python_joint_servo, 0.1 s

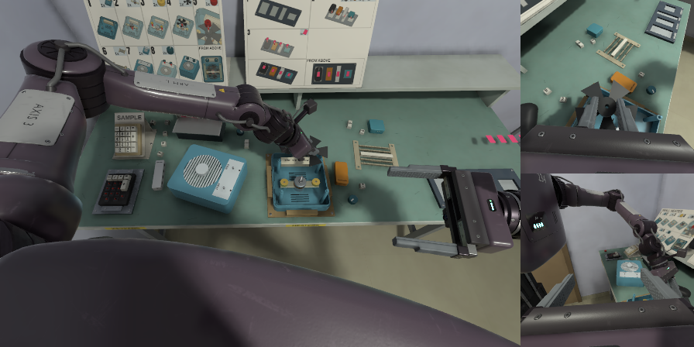R joints -44 68 43 132 -54 54 -139, 308 -167 363, -4 98 -21, 100 5 5, 110. L joints 84 32 -110 98 -26 -14 -86, 551 -33 159, 41 -54 -74, -79 -61 1, 30. Torso joints 808. Base. Camera 117 15 702, 49 12 -86, 24 -97 0
right.servo_j([-0.773, 1.182, 0.754, 2.299, -0.942, 0.945, -2.425])
right.gripper.move(0.110)
left.servo_j([1.474, 0.554, -1.913, 1.703, -0.445, -0.241, -1.495])
left.gripper.move(0.030)
torso.move(0.808)
base.move(0.000, 0.000, 0.000)

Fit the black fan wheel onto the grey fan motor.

right.servo_j([-0.773, 1.183, 0.754, 2.298, -0.942, 0.946, -2.425])
left.gripper.move(0.000)
